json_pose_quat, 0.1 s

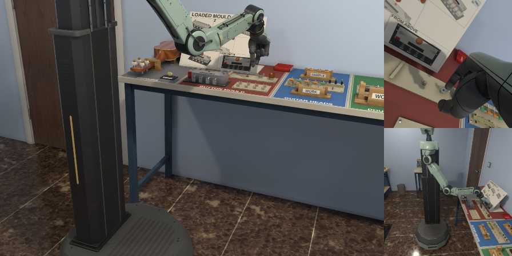R 366 622 93, -1 0 -100, 15 99 0, 14, tips 19 33 148, 20 80 150, 8 52 89, -13 49 80. Base. Camera 758 -1225 555, -33 86 -40, 93 36 2
{"arm": {"position": [0.366, 0.622, 0.093], "rotation": [0.003, -0.074, -0.997, 0.002], "gripper": 0.014, "thumb": [0.019, 0.033, 0.148], "index": [0.020, 0.080, 0.150], "middle": [0.008, 0.052, 0.089], "ring": [-0.013, 0.049, 0.080]}, "base": [0.000, 0.000, 0.000]}

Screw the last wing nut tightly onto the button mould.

{"arm": {"position": [0.383, 0.643, 0.090], "rotation": [0.000, -0.151, -0.988, -0.001], "middle": [0.008, 0.052, 0.090]}, "base": [0.000, 0.000, -0.001]}
